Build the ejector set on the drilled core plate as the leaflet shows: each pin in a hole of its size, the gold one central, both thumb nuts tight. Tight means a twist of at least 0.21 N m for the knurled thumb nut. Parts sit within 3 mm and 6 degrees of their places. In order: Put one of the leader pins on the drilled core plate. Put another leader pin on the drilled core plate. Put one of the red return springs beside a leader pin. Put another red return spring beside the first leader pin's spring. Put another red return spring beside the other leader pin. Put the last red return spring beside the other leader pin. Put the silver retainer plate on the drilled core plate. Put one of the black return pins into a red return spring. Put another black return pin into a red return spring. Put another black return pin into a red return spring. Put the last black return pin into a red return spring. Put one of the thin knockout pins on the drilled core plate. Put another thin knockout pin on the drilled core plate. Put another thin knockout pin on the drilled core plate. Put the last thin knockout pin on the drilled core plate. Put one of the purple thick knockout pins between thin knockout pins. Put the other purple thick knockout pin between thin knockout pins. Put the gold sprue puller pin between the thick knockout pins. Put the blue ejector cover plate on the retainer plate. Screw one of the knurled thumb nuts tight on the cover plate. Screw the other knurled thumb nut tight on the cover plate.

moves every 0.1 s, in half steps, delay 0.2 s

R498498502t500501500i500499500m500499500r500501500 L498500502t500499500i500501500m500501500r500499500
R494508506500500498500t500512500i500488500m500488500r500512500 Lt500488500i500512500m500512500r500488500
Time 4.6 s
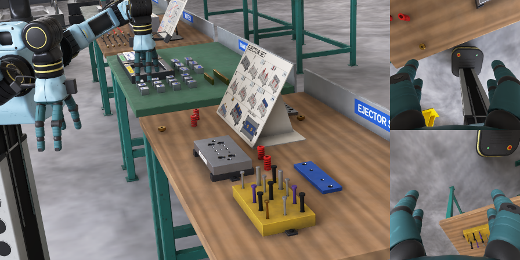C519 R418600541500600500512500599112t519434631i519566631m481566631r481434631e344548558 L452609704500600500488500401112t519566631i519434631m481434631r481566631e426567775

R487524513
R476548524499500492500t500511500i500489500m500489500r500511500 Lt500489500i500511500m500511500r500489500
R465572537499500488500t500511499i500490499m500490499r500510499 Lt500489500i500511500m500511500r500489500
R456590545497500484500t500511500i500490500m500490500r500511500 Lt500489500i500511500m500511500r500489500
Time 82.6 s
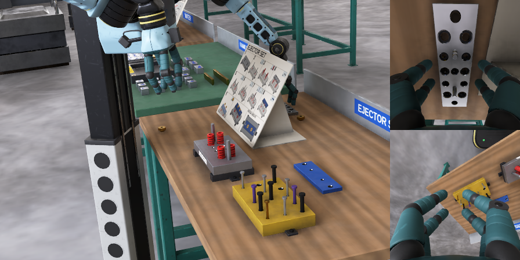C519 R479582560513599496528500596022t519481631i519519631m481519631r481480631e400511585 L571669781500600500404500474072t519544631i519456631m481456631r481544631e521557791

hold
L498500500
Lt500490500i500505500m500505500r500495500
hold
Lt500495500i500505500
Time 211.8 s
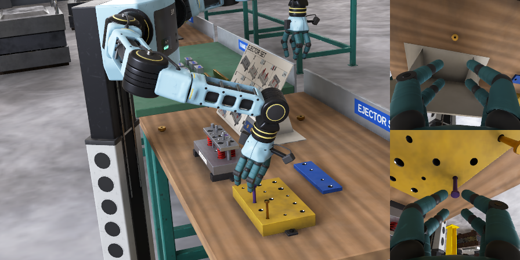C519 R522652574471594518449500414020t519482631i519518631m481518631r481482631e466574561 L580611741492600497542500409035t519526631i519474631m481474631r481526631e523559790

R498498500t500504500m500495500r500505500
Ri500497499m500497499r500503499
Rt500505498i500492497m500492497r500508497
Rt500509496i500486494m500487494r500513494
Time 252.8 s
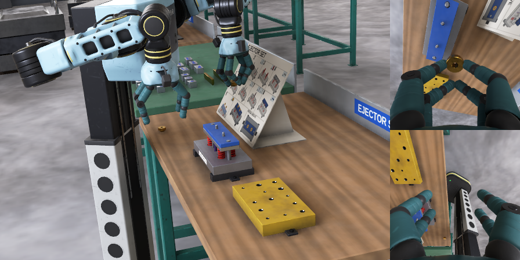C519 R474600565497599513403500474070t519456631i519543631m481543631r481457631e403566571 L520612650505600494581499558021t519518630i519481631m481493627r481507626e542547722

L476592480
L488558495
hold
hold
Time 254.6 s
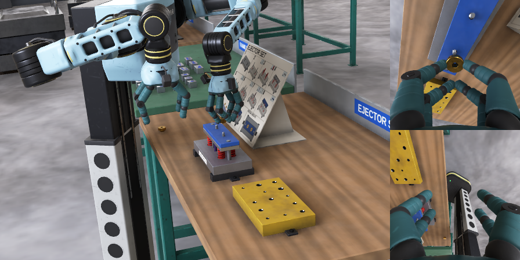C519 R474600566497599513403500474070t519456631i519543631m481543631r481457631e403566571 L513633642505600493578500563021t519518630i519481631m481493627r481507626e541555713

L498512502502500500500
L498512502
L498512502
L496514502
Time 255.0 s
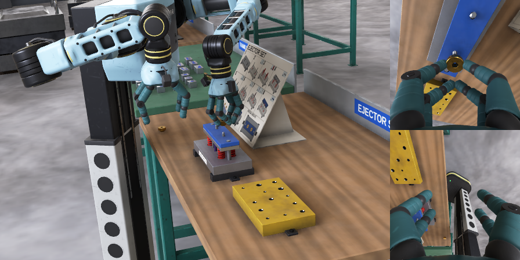C519 R474600566497599513403500474070t519456631i519543631m481543631r481457631e403566571 L513635642505600494578500563021t519518630i519481631m481493627r481507626e541556712

L496512502
L498512504
L500510504
L500510502
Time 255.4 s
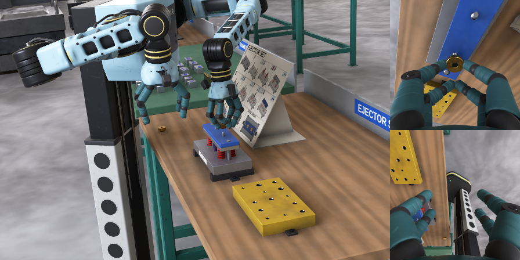C519 R474600566497599513403500474070t519456631i519543631m481543631r481457631e403566571 L513637642505600494578500563021t519518630i519481631m481493627r481507626e541557711

L498510502
L498510502
L498508502
L498508502
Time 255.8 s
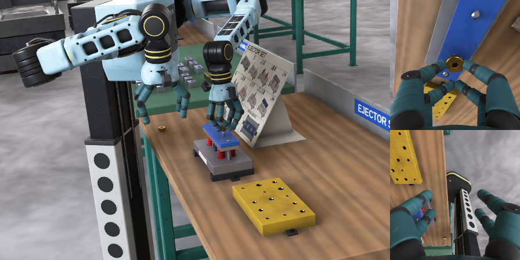C519 R474600565497599513403500474070t519456631i519543631m481543631r481457631e403566571 L513639642505600494578500563021t519518630i519481631m481493627r481507626e541558711

L498506502
L498508504
L498508504
L498508504
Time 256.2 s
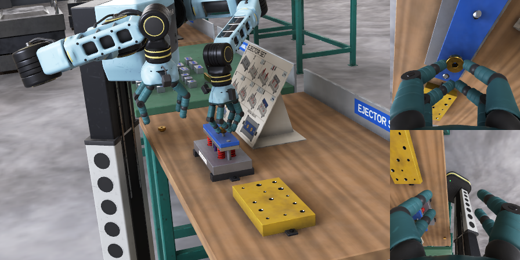C519 R474600566497599513403500474070t519456631i519543631m481543631r481457631e403566571 L513641642505600494578500563021t519518630i519481631m481493627r481507626e541559711

L500506502
L500504502
hold
hold
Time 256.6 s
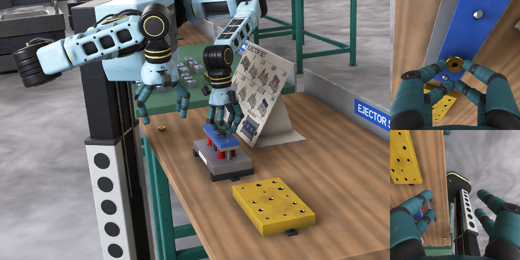C519 R474600565497599513403500474070t519456631i519543631m481543631r481457631e403566571 L513642642505600494578500563021t519518630i519481631m481493627r481507626e541560711

L492500501500546500500
L486500497500590500500
L480500498500628500500
L478500500500640500500
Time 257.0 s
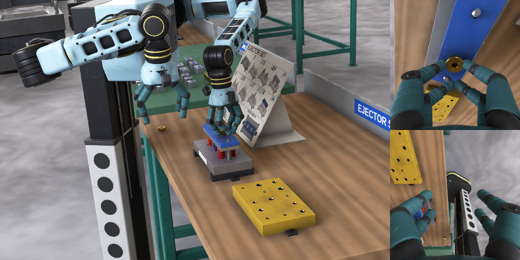C519 R474600565497599513403500474070t519456631i519543631m481543631r481457631e403566571 L512642642504600493589500547021t519518630i519481631m481493627r481507626e541560711

L476500504498644500500
L477500508500644500500
L479500514500644502500e500500500
L481500518500644502500
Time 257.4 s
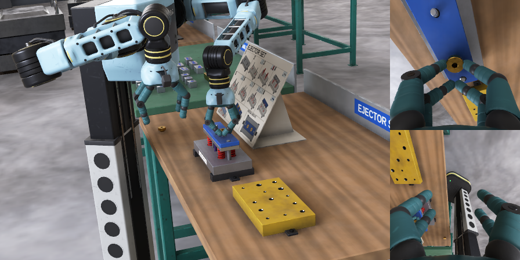C519 R474600565497599513403500474070t519456631i519543631m481543631r481457631e403566571 L509642642498600492595500469021t519518630i519481631m481493627r481507626e541561711

L486500521500644502500
L488500523500644500500
L492500525500644500500
L496500526500646500500
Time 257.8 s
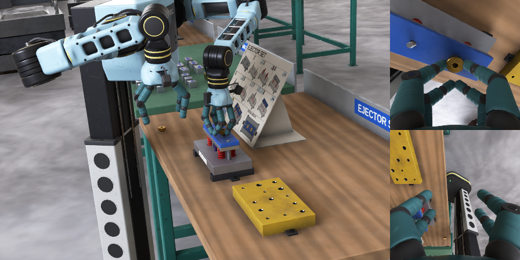C519 R474600565497599513403500474070t519456631i519543631m481543631r481457631e403566571 L506642644493600497543500410021t519518631i519481631m481493627r481507626e541561711

L502500526500646502500
L506500526500644502500
L512500523500644500500
L514500521500644500500
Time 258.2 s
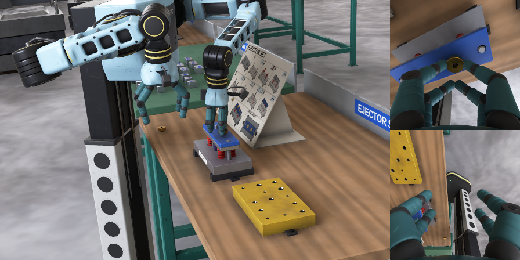C519 R474600565497599513403500474070t519456631i519543631m481543631r481457631e403566571 L506642648492600503464500407021t519519631i519482631m481493627r481507626e541562712

L517500517500644500500
L521500512500644500500
L523500508500644500500
L522500504500644500500
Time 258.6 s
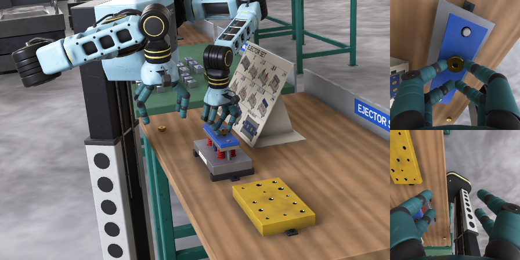C519 R474600566497599513403500474070t519456631i519543631m481543631r481457631e403566571 L508642650497600507407500462021t519519631i519482631m481493627r481507626e541562712

L522500500500644500500
L522500496500644498500
L519500490500644498500
L515500487500646498500
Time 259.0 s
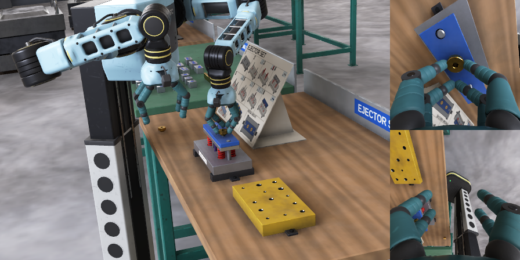C519 R474600566497599513403500474070t519456631i519543631m481543631r481457631e403566571 L512642650503600507409500541021t519519631i519482631m481493627r481507626e541561712

L513500485500646500500
L509500483500644500500e495486492
L505500482500644500500e495492490
L501500482500638500500t500492497i501512496m500502499r500498499
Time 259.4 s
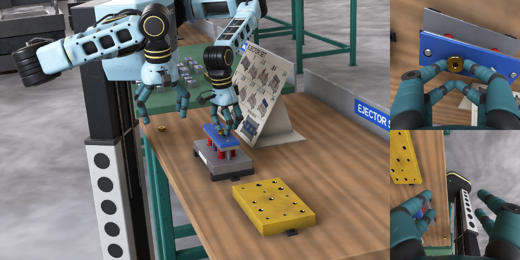C519 R474600566497599513403500474070t519456631i519543631m481543631r481457631e403566571 L514642648507600503468500595021t519519631i519482631m481493627r481507626e541560711

L499500486500602500500t500497499i500504499m500501500r500499500
L498500494500562500500t500501500i500499500m500499500r500501500
Lt500504500i500497500m500497500r500503500
Lt500505500i500496500m500496500r500504500
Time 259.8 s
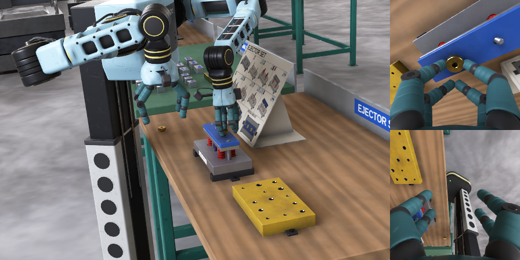C519 R474600566497599513403500474070t519456631i519543631m481543631r481457631e403566571 L515642645508600498530500595023t519519631i519480631m481493627r481507627e540559710

R498498502 Lt500503500
Lt500501500i500499500m500494501r500506501
Lm500491503r500509503
Lm500490503r500510503
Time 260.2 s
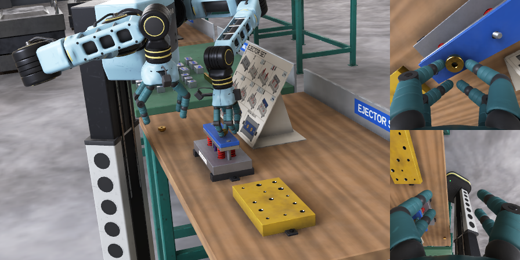C519 R474600565497599513403500474070t519456631i519543631m481543631r481457631e403566571 L515642645508600498534500594030t519523631i519477631m481489627r481511627e540559710

Lt499500500m500492503r500508503
Lm500494502r500506502
L498498506500478500500
L499496512500436498500
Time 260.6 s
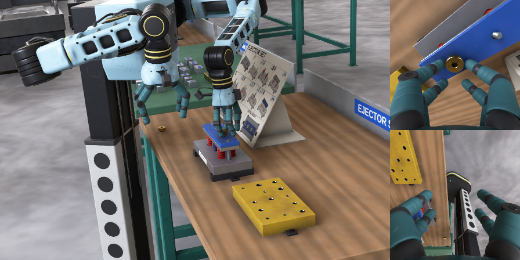C519 R474600565497599513403500474070t519456631i519543631m481543631r481457631e403566571 L515642645508600498533500594030t518523631i519477631m481478631r481522631e540559710

L499494518500398498500
L498494520500374498500m500499500
L494496523498366500500
L490498521498364500500
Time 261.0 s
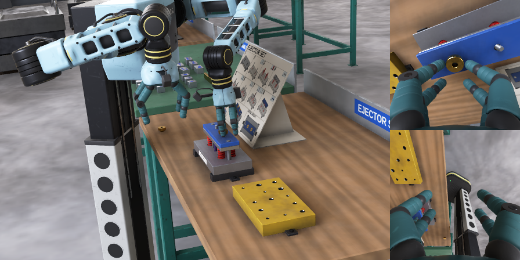C519 R474600565497599513403500474070t519456631i519543631m481543631r481457631e403566571 L515642647509600501489500599030t518523631i519477631m481477631r481523631e540559710

L487500519500364500500
L485500517500364500500
L483500513500364500500e500504500
L481500512500362500500
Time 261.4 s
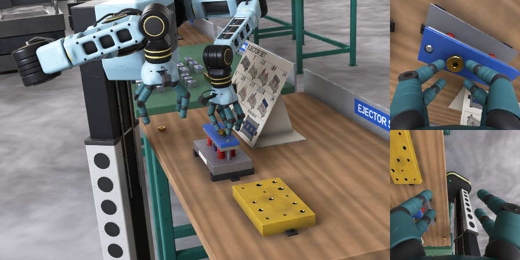C519 R474600565497599513403500474070t519456631i519543631m481543631r481457631e403566571 L513642650505600507417500556030t518523631i519477631m481477631r481523631e541560711

L481498508500362500500
L480498504500362500500
L480498500500364500500
L480500496500364500500
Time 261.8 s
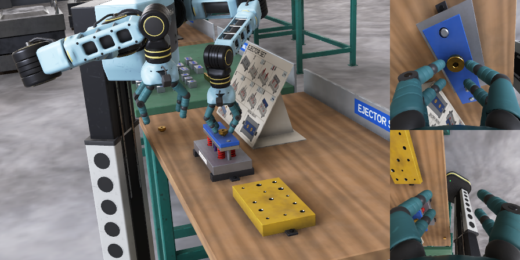C519 R474600565497599513403500474070t519456631i519543631m481543631r481457631e403566571 L510642651499600508400500492030t518523631i519477631m481477631r481523631e541561711

L481500491500364500500
L483500487500364500500e498500494
L487498485500364500500
L491498485500364500500
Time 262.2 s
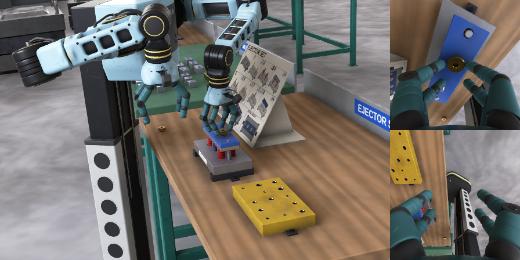C519 R474600565497599513403500474070t519456631i519543631m481543631r481457631e403566571 L507642649493600505434500425030t518523631i519477631m481477631r481523631e541562712

L495498484500364500500
L497500484500362500500
L501500484500362500500
L505500484500362500500
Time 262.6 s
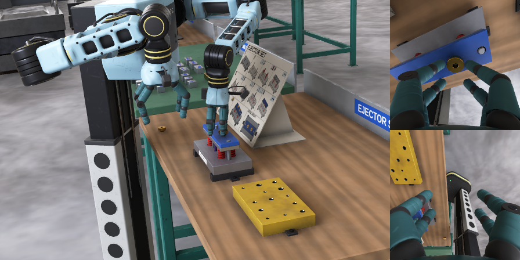C519 R474600565497599513403500474070t519456631i519543631m481543631r481457631e403566571 L506642646492600499515500401030t518523631i519477631m481477631r481523631e541561712

L509498485500364500500
L513498487500364498500
L513498491500364498500e498486496
L515500493500364500500
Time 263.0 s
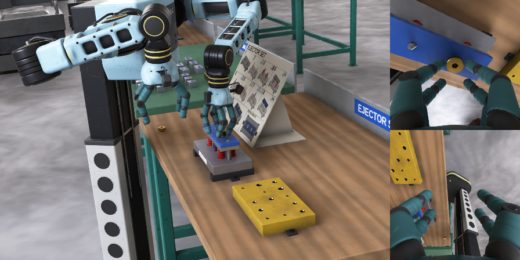C519 R474600565497599513403500474070t519456631i519543631m481543631r481457631e403566571 L508642643495600494580500439030t518523631i519477631m481477631r481523631e541561712

L518500499500364500500
L518500501500362500500
L518498505500362500500
L517498509500362498500
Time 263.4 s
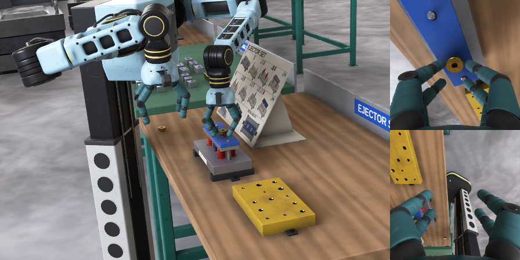C519 R474600565497599513403500474070t519456631i519543631m481543631r481457631e403566571 L510642642500600492600500502030t518523631i519477631m481477631r481523631e541559711

L515498509498384498500t500496500i500505500m500505500r500495500
L509500507498422500500
L500500504500486500500i500505500
L492500499500558500500i500499500m500504500r500496500
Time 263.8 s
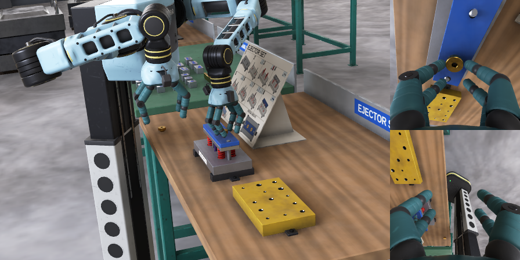C519 R474600565497599513403500474070t519456631i519543631m481543631r481457631e403566571 L513642643506600494577500564025t518520631i519479631m481480631r481520631e541559711

L484500495500612500500t500497499i500507498m500505498r500495498
L480500496500638500500t500493498i500513495m500510496r500490496
L478498500500646500500t500491497i500517494m500514495r500486495e500500500
L478498504500646500500t500491497m500511496r500489496
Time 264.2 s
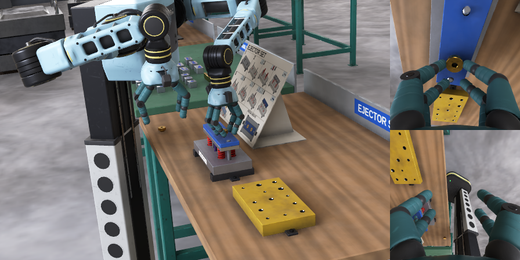C519 R474600565497599513403500474070t519456631i519543631m481543631r481457631e403566571 L511642642502600492597500525022t518519630i519481631m481485629r481514629e541560711

L479498510500646500500t500490497i500517494m500508497r500492497
L481498514500646500500
L483498517500646500500
L485498519500646500500
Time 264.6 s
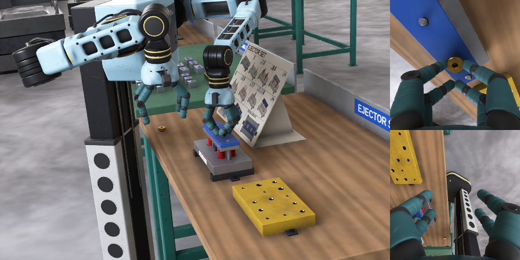C519 R474600565497599513403500474070t519456631i519543631m481543631r481457631e403566571 L508642642496600493584500446021t518518630i519481631m481493627r481506627e541560711

L490498523500646502500
L494498525500646502500
L498498524500646500500
L502498524500646500500
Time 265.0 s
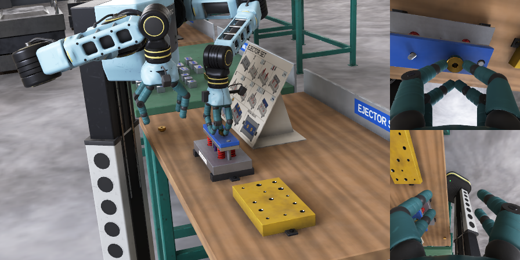C519 R474600565497599513403500474070t519456631i519543631m481543631r481457631e403566571 L506642646491600500507500400020t518519630i519482631m481493627r481506627e541561712

L508498523500646500500
L512498521500646500500
L514498519500646500500
L517500515500646500500
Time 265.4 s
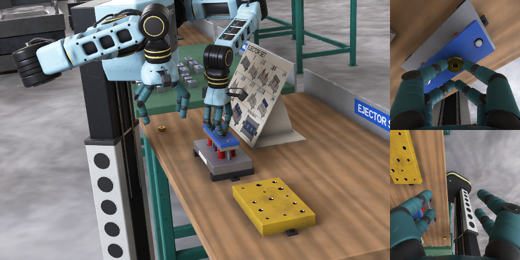C519 R474600565497599513403500474070t519456631i519543631m481543631r481457631e403566571 L507642649494600506432500427020t518519631i519482631m481493627r481506627e541562712

L519500511500646500500e495490490
L521498506500646500500
L520498502500646500500
L520498498500646500500
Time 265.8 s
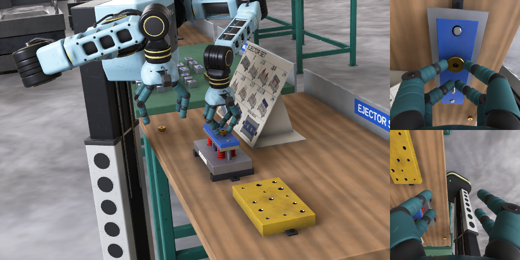C519 R474600565497599513403500474070t519456631i519543631m481543631r481457631e403566571 L510642651499600508401500490020t518519631i519482631m481493627r481506627e541561711

L520500494500646500500
L517498491500646500500
L513498489500646500500
L511498485500646500500
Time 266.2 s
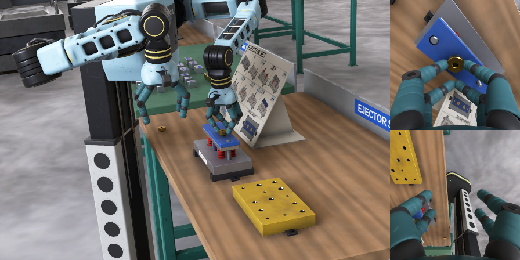C519 R474600565497599513403500474070t519456631i519543631m481543631r481457631e403566571 L513642649505600506425500566020t518519631i519482631m481493627r481506627e541560711

L507500483498646500500
L503500482498646500500
L499498486498622500500t500494498i500508497m500502499r500498499
L497498492500582500500t500501500i500501500m500499500r500501500
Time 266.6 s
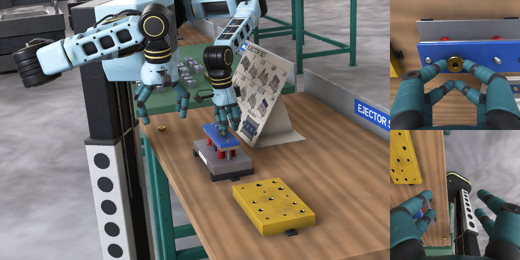C519 R474600565497599513403500474070t519456631i519543631m481543631r481457631e403566571 L514642646508600499507500600020t519518630i519482631m481493627r481506627e541559711

L498498496500542500500t500503500i500498500m500498500r500502500
Lt500505500i500497500m500496500r500504500
Lt500504500i500497499m500496500r500504500
Lt500501500
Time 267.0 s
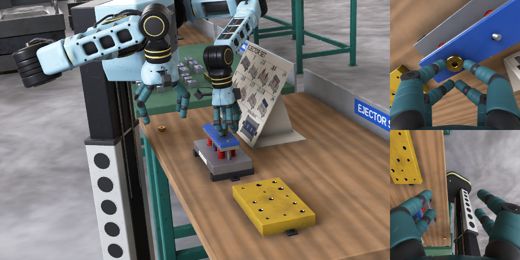C519 R474600565497599513403500474070t519456631i519543631m481543631r481457631e403566571 L514642645508600497533500594027t519522631i519478631m481491627r481509627e541559711

Li500499500m500492502r500508502
Lt500500501m500491503r500510503
L500500504500494500500m500491503r500510503
L501500510500458500500t500501500m500493502r500507502
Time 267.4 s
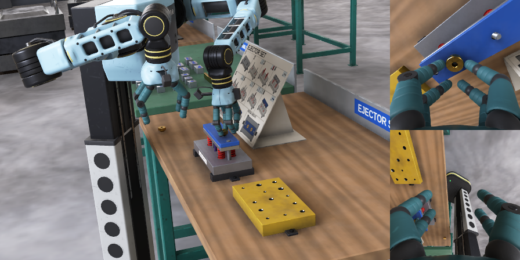C519 R474600565497599513403500474070t519456631i519543631m481543631r481457631e403566571 L514642645508600497534500594030t519523631i519477631m481484629r481515628e541559711

L501500516500416498500r500505501
L500498520500384498500m500497501r500503501e498498494
L496498520500370498500e498500494
L492498521500364500500e500498500
